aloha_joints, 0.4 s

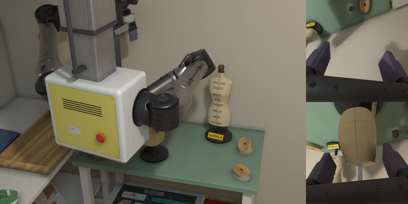R joints 96 1 -122 127 54 -90 138, 356 4 177, 55 -13 -83, 9 99 -9, 90. L joints 124 38 -104 91 114 -93 28, 540 200 518, 9 -4 -100, 39 92 0, 94. Torso joints 445. Base. Camera -1025 -772 1126, 78 42 -46, 46 -89 -4
[2.172, 0.661, -1.814, 1.589, 1.992, -1.617, 0.496, 1.00, 1.670, 0.011, -2.128, 2.217, 0.943, -1.563, 2.407, 0.96, 0.445, 0.000, 0.000, 0.000]

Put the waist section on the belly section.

[2.174, 0.658, -1.813, 1.584, 1.994, -1.620, 0.494, 1.00, 1.808, 0.206, -2.044, 2.387, 1.122, -1.355, 2.069, 0.91, 0.443, 0.000, 0.000, 0.000]
